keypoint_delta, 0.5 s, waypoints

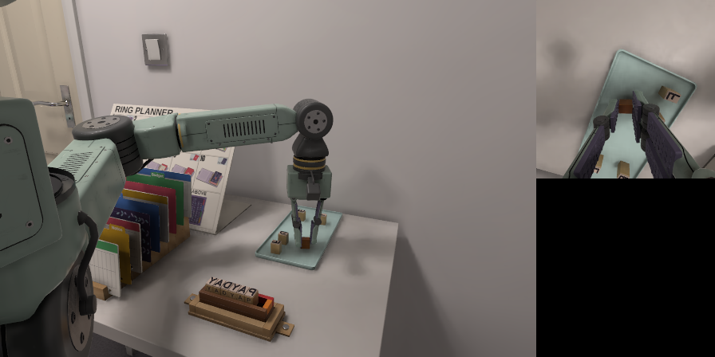R 80 350 641, 0 100 0, -100 0 0, 19. Base. Camera 387, 0 33 94, 100 0 0

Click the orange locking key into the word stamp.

R498458496482500502520500502 B500500500
